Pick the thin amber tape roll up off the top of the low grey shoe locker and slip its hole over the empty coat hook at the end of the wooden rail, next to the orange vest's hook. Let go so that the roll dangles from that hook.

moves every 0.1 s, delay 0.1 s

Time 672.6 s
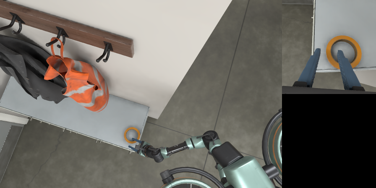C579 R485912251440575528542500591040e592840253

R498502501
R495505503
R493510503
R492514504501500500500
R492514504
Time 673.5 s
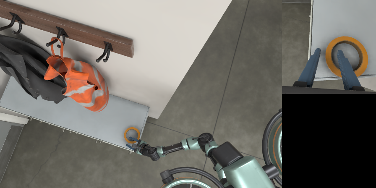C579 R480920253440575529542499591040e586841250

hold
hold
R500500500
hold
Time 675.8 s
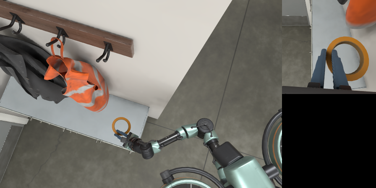C579 R467852264437568537547497588012e578817267

R499478501
R500487500
R500494500
R500498501501500500500
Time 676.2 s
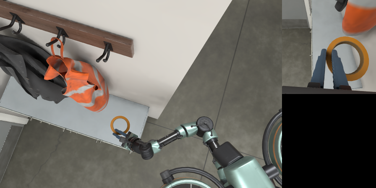C579 R466843265437567538548496588012e576812269

hold
R500500500
hold
R500497500
R500493500e500495499
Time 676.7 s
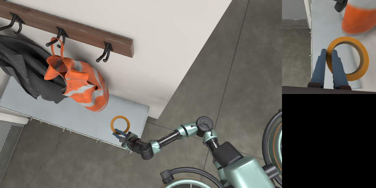C579 R466843265437567538548496588012e576812269

R500488499e500489499
R500484500e500483500
R500481500e500480500
R500477500e500478500
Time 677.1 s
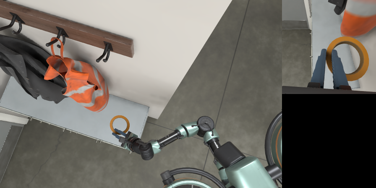C579 R466837265437567538548496588012e576807269

R500473500e499476501
R500477500e499478501
R500480500e500481500
R500481500e500481500
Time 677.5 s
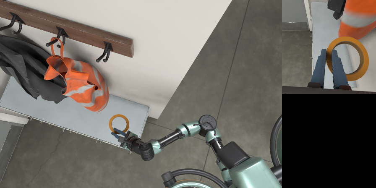C579 R466826265437567538548496588012e576797269

R500481500e500481500
R500480500e500481500
R500480500e500481500
R500481500e500481500
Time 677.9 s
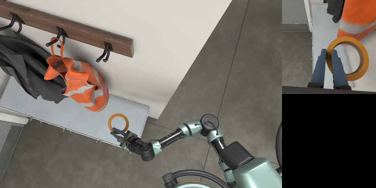C579 R466818265437567538548496588012e576789269

R500482500e500481500
R500482500e501481500
R500481500e500480500
R500481500e500481500
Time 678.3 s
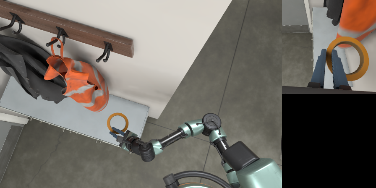C579 R466809265436567538548496588012e576780269

R500480500e500481500
R500481500e500481500
R500481500e500481500
R500481500e500481500
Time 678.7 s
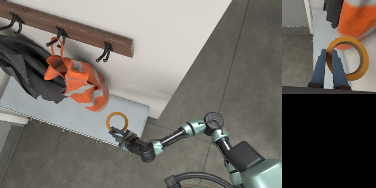C579 R466801265437567538548496588012e576772269

R500481500e500481500
R500481500e500481500
R500481500e500481500
R500481500e501481500
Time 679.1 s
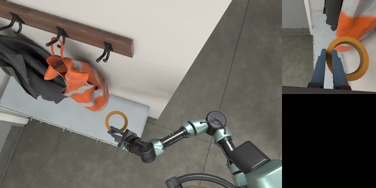C579 R466792265437567538548496588012e576763269

R500481500e501480500
R500483500e501481500
R500487500e501484499
R500492500e500490499
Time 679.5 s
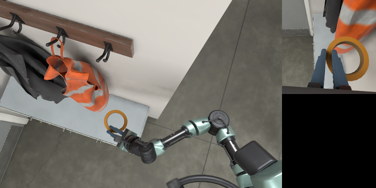C579 R466784265436567538548496588012e576755269

R500496500
hold
hold
hold
R499494500502501500500
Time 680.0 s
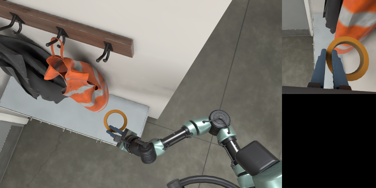C579 R466783265437567538548496588012e576752268

R498487501503502501500
R495477503506504501500
R493467505510507500500
R491457506513509500500
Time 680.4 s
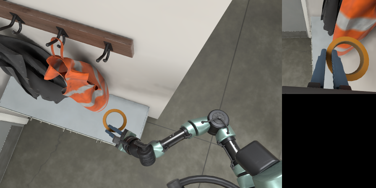C579 R465778266437565544551492586012e573749269

R490451506514509501500
R490447506515509501500
R490447507515510501500
R490447507515510501500
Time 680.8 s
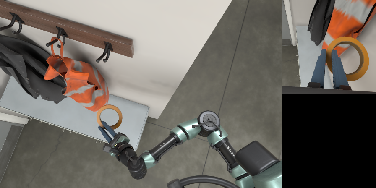C579 R461757268444553564562475575012e560737266

R491447507515510501500
R492447507515510501500
R493447507515509501500
R493446507515509501500
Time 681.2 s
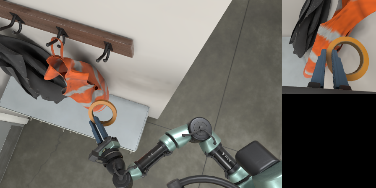C579 R457733272455536582573461557012e548723259

R493446507515510502500
R494447507515510501500
R495446508515509501500
R496446508515509501500
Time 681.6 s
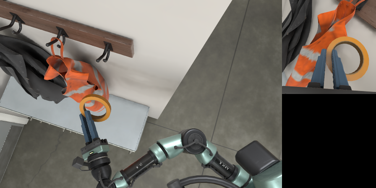C579 R454710275469516594580451535012e540711249

R497446509515509501500
R498448509515509501500
R499451510514508501500
R501459509512507501500
